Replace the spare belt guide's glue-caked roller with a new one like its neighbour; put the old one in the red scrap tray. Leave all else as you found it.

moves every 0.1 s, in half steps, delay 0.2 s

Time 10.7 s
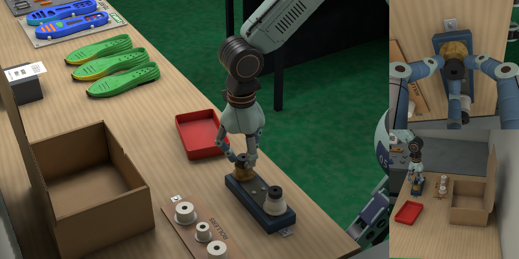C536 R514700499500600500596500474031t500477647i520512646m480513646e582588523

R500502500500602500500t500499500m499500500
R500500500500604500500i501500500m499500500
R500500500500604500500t500499500m499500500
R501500498500600500500
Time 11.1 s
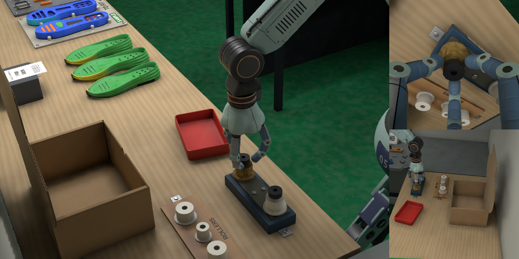C536 R514700499500600500550500413033t500476647i521513646m479513646e582588523

R500500500502602501500
R500500500503600499500
R500500500500602500500
R500500500500604500500
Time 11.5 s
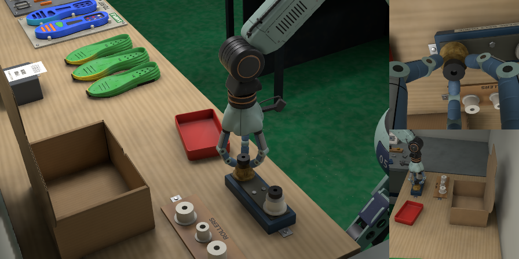C536 R514700498500600500467500406034t500475647i522513647m478513646e581588523

R500500500500602500500
R500500500500602500500
R500500500502600501500
R500500500502600501500
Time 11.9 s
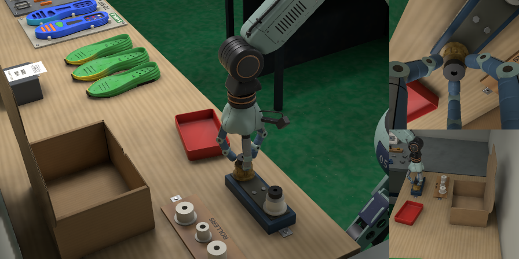C536 R514700498500600500414500449034t500475647i522513647m478513646e581588523

R500500500500602500500
R500500500500602500500
R500500500500604500500
R500500500502602501500
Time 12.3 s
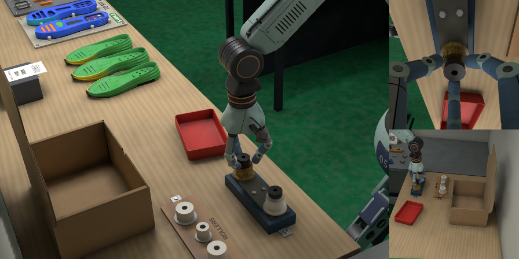C536 R514700498500600500403500523034t500475647i522513647m478513646e581588523

R500500500502602501500
R500500500500602500500
R500500500500600500500
R500500500502602501500
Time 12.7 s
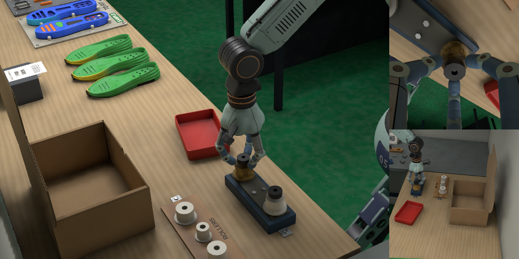C536 R514700498500600500455500589034t500475647i522513647m478513646e581588523

R500500500502602501500
R500500500502594501500
R500500500500558500500
hold
